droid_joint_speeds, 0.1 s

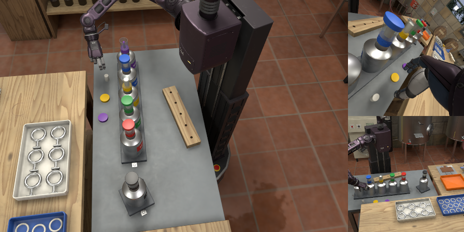R joints 51 77 -77 89 124 -57 -89, 386 -340 180, -1 0 -100, 18 98 0, 56, tips 13 5 105, 20 74 105, 5 74 105, -8 34 55, -18 33 50. Torso joints 778. Base. Camera 543 658 1250, -27 -45 -85, -89 45 4

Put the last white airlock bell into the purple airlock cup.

[-0.28, -0.31, -0.27, -0.75, 0.45, 0.15, -0.85, 0.30, 0.000, 0.000, 0.000, 0.000, 0.000, 0.000, 0.000, 0.000, 0.000, 0.000, 0.000, 0.000, 0.000, 0.000, 0.000, 0.009, 0.000, 0.000, 0.00]
